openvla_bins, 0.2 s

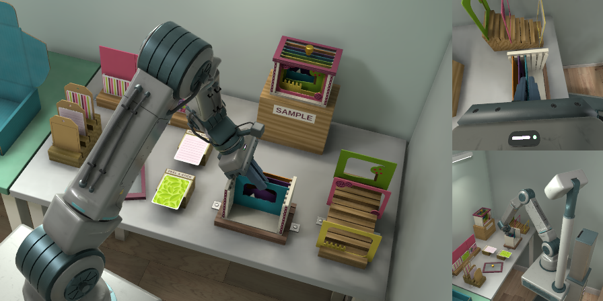R 81 73 1392, 55 70 45, -29 67 -68, 5. Camera 1158, 7 -70 -71

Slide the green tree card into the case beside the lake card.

133 125 123 128 128 128 18
